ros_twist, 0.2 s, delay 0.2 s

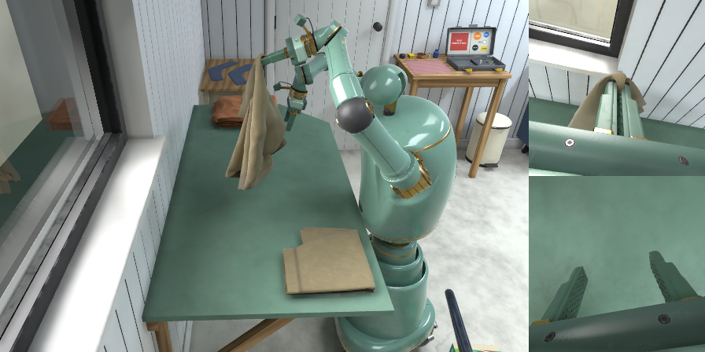R 424 -272 242, 26 0 -97, 1 -100 0, 72. L 523 39 607, 94 0 -34, 1 -100 0, 3. Base. Camera 554 1319 1039, -2 -83 -55, -100 2 0

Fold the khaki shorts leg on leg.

right_twist: {linear: {x: 0.000, y: 0.000, z: 0.000}, angular: {x: 0.00, y: 0.00, z: 0.00}}
right_gripper: {position: 0.072}
left_twist: {linear: {x: 0.000, y: 0.000, z: 0.000}, angular: {x: 0.00, y: 0.00, z: 0.00}}
left_gripper: {position: 0.005}
cmd_vel: {linear: {x: 0.000, y: 0.000}, angular: {z: 0.00}}
